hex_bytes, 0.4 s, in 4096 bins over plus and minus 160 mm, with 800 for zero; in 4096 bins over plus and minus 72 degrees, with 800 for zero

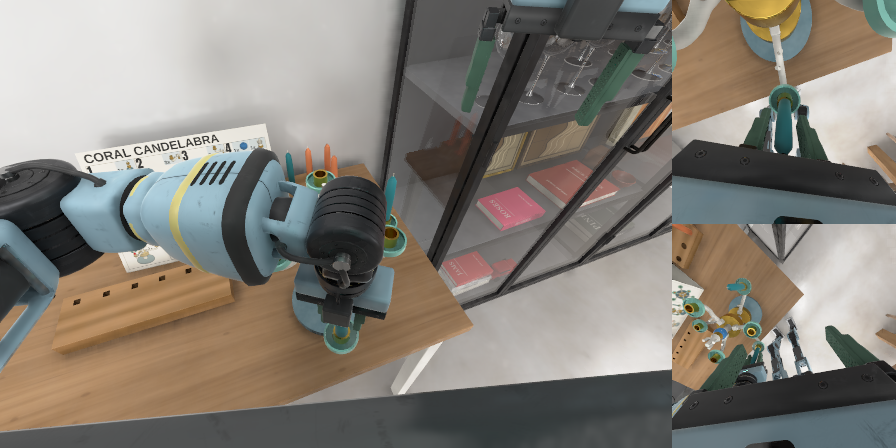R 209 164 317, 1 100 0, 97 -1 -25, 110. L 9 423 187, -1 100 1, 97 2 -23, 37. Base. Camera 666, 0 75 66, 100 0 0

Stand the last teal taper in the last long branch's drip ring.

8008008008008008000008147F755D800800800AA1800800800
